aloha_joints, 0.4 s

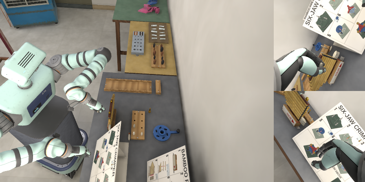R joints 148 77 -133 127 87 -35 62, 500 -163 123, 0 0 -100, 85 52 1, 21, tips 13 23 104, 18 56 106, 3 56 105. L joints 119 49 -74 121 125 -133 145, 473 68 184, -2 20 -98, -99 -12 -1, 4, tips 13 -31 105, 19 -45 105, 3 -49 105. Torso joints 138. Base. Camera 837 -374 1063, -20 59 -78, 93 37 5
[2.078, 0.861, -1.290, 2.104, 2.183, -2.326, 2.535, 0.05, 0.013, -0.031, 0.105, 0.019, -0.045, 0.105, 0.003, -0.049, 0.105, 2.580, 1.336, -2.327, 2.223, 1.522, -0.611, 1.082, 0.26, 0.013, 0.023, 0.104, 0.018, 0.056, 0.106, 0.003, 0.056, 0.105, 0.138, 0.000, 0.000, 0.000]

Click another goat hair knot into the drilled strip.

[1.954, 0.738, -1.450, 2.152, 2.028, -2.329, 2.691, 0.00, 0.014, -0.043, 0.100, 0.017, -0.038, 0.102, 0.004, -0.044, 0.103, 2.585, 1.340, -2.327, 2.226, 1.524, -0.614, 1.082, 0.26, 0.013, 0.022, 0.104, 0.018, 0.057, 0.105, 0.003, 0.055, 0.105, 0.138, 0.000, 0.000, 0.000]
